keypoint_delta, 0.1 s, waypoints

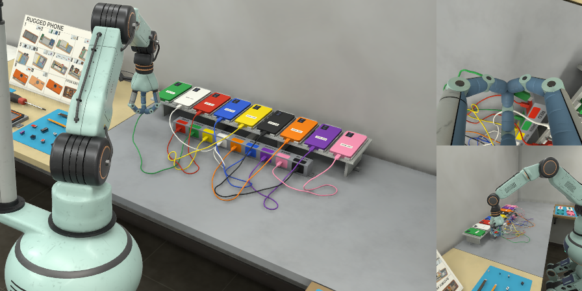R -254 928 1714, -5 100 -8, 75 9 65, 1, tips 0 -11 131, 7 1 133, -8 2 133. Base. Camera 1019, 0 53 85, 100 0 0

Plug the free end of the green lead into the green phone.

R522507566499499493486499492t500501500i494499496m507499496 B500500500
